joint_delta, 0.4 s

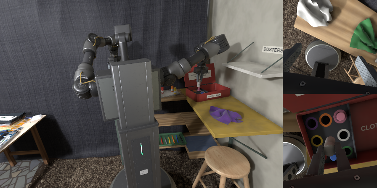R joints 26 120 -35 106 -69 24 98, 285 -661 160, 13 1 -99, -2 -100 -1, 21. L joints 134 -8 -123 64 -77 56 156, 554 25 294, 0 0 -100, 0 -100 0, 110. Torso joints 596. Base. Camera -803 112 548, 91 -20 -36, -25 -97 -8

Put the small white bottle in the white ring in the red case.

R492484457425516499428492 L500501501502500499501500 B500500500
